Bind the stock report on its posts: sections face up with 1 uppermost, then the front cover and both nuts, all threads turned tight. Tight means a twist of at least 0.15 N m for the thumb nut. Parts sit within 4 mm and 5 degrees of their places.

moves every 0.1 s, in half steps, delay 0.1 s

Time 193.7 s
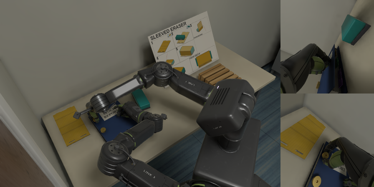C546 R431725428500600500460500592018t515530624i524564625m507563624r490540559l479540554e510673439 L465728434431570518531552420000t512454622i521449626m504449627r488453622l472415609e469675345

R502500501501546498500t501504499i499499499m500499499l500501500
R500500502501504498500t500499500i499501500m500501500r500500501l500500501
R500498502500456500500t500497500i500503500m500503500
R500498502498416500500t500496500i500504500m500504500
R500498502498396500500
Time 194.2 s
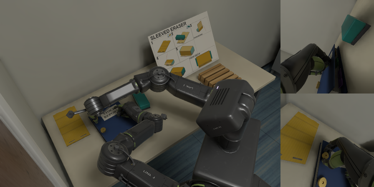C546 R431725429501600500450500586024t515527624i523567625m507566624r490540560l478540554e512673442 L465728434431570518531552420000t512454622i521449626m504449627r488453622l472415609e469675345

R500498500499390502500t500503500i500500501m500499501r500500505l500499505
R500496498499392502500i500498501m500497501r500501506l500499506
R500498498499398502500i500497501
R498498499499416502500i500499500m499500500
R498496499500448502500t500505499i500498499m500499499r499500500l501500499
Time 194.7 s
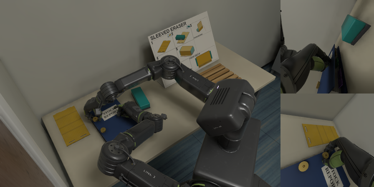C546 R431725429501600500401501511021t515529624i523566626m506564625r490541565l478539560e523677460 L465728434431570518531552420000t512454622i521449626m504449627r488453622l472415609e468675345

R498498499500490502500t501510497i500496498m500497498r500500497l501500497
R500498500500534500500i500497499
R501498498500570500500r500500497l501500497 L501518496
R500498498500594500500i499497499r500500497l501501497
R500498498500608500500i499496499
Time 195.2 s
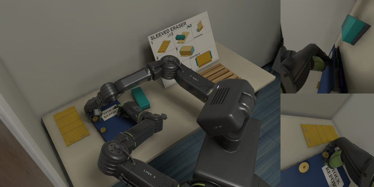C546 R431725429501600500411501546018t514531624i524565625m506563624r490540562l479539556e520674455 L465728434431570518531552420000t512454622i521449626m504449627r488453622l472415609e469675345

R500498498502616500500t502509498m500497499r500500497l500500498
R500498500502610500500r500500497l500500498
R500498500502592500500t502510498l500500498
R502498500502560500500t501506499i500498500m500498500r500500499l500500499
R502498500502518500500t500501500i500501500m499500500r500500501l500500501
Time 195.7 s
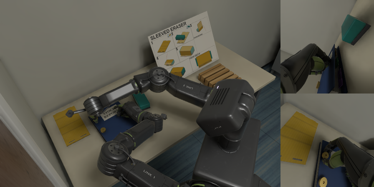C546 R431725428500600500474500597018t514530624i524564625m507563624r491540558l479540553e509674436 L465728434431570518531552420000t512454622i521449626m504449627r488453622l472415609e469675345

R500498502502472500500t500498500i500502500m500502500
R500498502500430500500t500496500i500504500m500504500
R500498502498402500500i500503500r500500501
R500498502498392500500i500501500m500502500
R500498500499392502500t501503500i500496500m500497501r499500507l500499506
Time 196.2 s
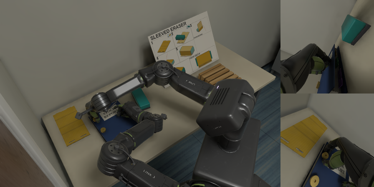C546 R431725429501600500430501572026t514527624i524568625m506567624r491540560l479540554e514673446 L465728434431570518531552420000t512454622i521449626m504449627r488453622l472415609e469675345

R500498498499396502500i500497500m500497501
R500498498499408502500i500496500
R498496499499438502500t501504499i499500500r500500501
R498496499498478500500t501508498i499498499m500498498r500501498l501501498
R500498498500522500500t501511497i499496499m500497498r500500497
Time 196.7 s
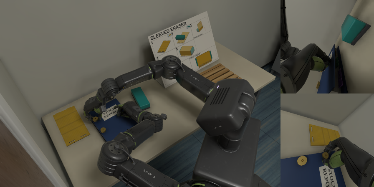C546 R431725429500600500400500504020t515529624i523565625m506564625r490540566l479539559e524678460 L465728434431570518531552420000t512454622i521449626m504449627r488453622l472415609e469675345

R501500498500560500500r500500497l501501497
R501498498500588500500r500500497l501500497
R500498498502606500500i500496499m500497500r500500497
R500500498502614500500t503509498i500495499r500500497l500500498
R500498500502614500500t503510498r500500497l500500498
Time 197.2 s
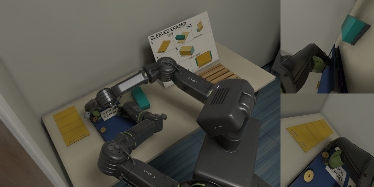C546 R431725429500600500426500567018t514531624i524564625m506563624r490540561l479539555e518673452 L465728434431570518531552420000t512454622i521449626m504449627r488453622l472415609e469675345

R500498500502598500500i499496499l500500498
R501500498502572500500t502508498i499497499m500499499
R502500500502530500500t501502500i500499500m500499500r500500501l500500501
R500500502502488500500t500499500i500501500m500501500
R499498502500442500500t500496500i500503500m500503500
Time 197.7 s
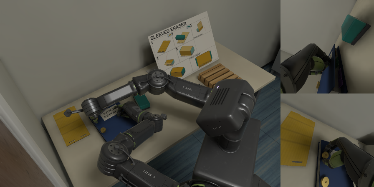C546 R431725428500600500473500596019t514529624i524565625m506563625r490540560l478540554e508674435 L465728434431570518531552420000t512454622i521449626m504449627r488453622l472415609e469675345

R500498502500408500500t500496500i500504500m500505500
R500498502498394500500i500503500
R500498500498392500500t501501500i500499500m500500501r500500506l501499505
R500498498499394502500t502506499m500497500r500500505
R500496498499402502500t501504500i500496500m500496500r500500505
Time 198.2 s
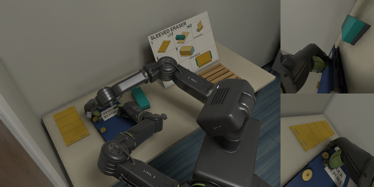C546 R431725429501600500406500535023t514528624i524567625m506566625r490540565l479539558e521675456 L465728434431570518531552420000t512454622i521449626m504449627r488453622l472415609e469675345

R500496500499430502500t501503500i500499500m500499500r500500501
R498496500499464502500t500506499i499498500m500498499r500501499l500501499
R500500498500510500500t501510497i499497499m500497498r500500497l501500497
R500500498500550500500t501510497r500500497l501500497
R500500498500582500500t501511497i500495499m500496499r500500497l501500497
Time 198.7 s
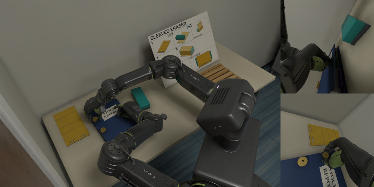C546 R431725429500600500402500520018t515531624i523565625m506564624r490540563l479539557e523676459 L465728434431570518531552420000t512454622i521449626m504449627r488453622l472415609e469675345

R500500500500602498500r500500497l500500497
R500498500501612498500r500500497
R500500500502614500500i499496499r500500497l500500498
R502500500502602500500r500501497l500501498
R502500500502582500500
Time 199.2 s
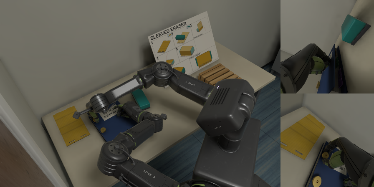C546 R431725428500600499461500592018t514531624i524564625m507563625r491540559l479539553e510673439 L465728434431570518531552420000t512454622i521449626m504449627r488453622l472415609e469675345

R502500500501550498500
R502500500501520498500r499501498l500501499
hold
hold
R500498502500490500500t501506498i499498499m500498499
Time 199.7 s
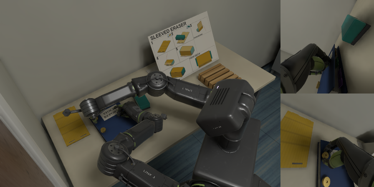C546 R431725428500600500483500599018t515531624i524564625m507563625r490541557l478541552e507675431 L465728434431570518531552420000t512454622i521449626m504449627r488453622l472415609e469675345

R501498504500474500500t500501500i500499500m500499500r500500501
R499498504500442500500t500498500i500502500m500502500
R499498502498410500500t499497500i500504500m500504500
R500498502498394500500t499497500m500505500
R502498501499390502500t500501500i500500501m500501501r500499509l501498508
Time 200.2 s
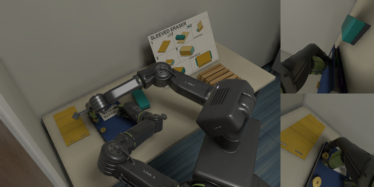C546 R431725429501600500429500570025t515526624i523568625m507567624r490541557l478541552e515673448 L465728434431570518531552420000t512454622i521449626m504449627r488453622l472415609e469675345

R500498498499394502500t500506499i500497500m500498500r500499508l501498507
R500496498499400502500t501510498i500495499m500495499r500500504l500500504
R500496498499426502500t500501500i500499500m499500500r500500502l500500502
R498496500499460502500t500503500i500498500m500499500r500500501l500500501
R498496500498504500500t499507498i499496499m500498499r500500498l500500499
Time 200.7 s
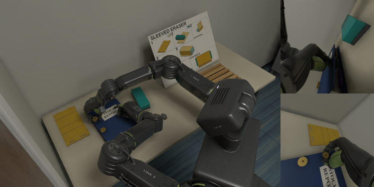C546 R431725429500600501400500504021t516529624i524565625m506565625r490540565l479539559e524678460 L465728434431570518531552420000t512454622i521449626m504449627r488453622l472415609e469675345

R500498500500544500500t500511497i499495498m500496498l501500497
R500498498502578500500t500509497i500496499m500498499
R500498500500600500500t501509498m500498500r500500497l501501497
R500498500500610500500i499496499
R500500500502614500500t502510498i499496499m500497500r500500497l500500498
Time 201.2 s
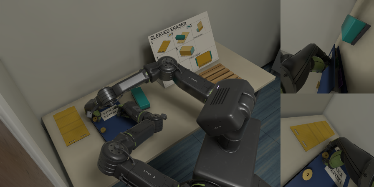C546 R431725429500600499421500561018t515530624i524563625m506563624r490541561l479540555e519673453 L465728434431570518531552420000t512454622i521449626m504449627r488453622l472415609e469675345

R500498500502602500500t502511497i499495499m500497499r500501497l500500498
R502498500501584498500t502510497i499496499r500500498
R502500501501546498500t501505499i500498500m500499500r500501500
R500500502500506500500t500499500i500501500m500501500r500500502l500500501
R500498502500458500500t500497500i500503500m500503500
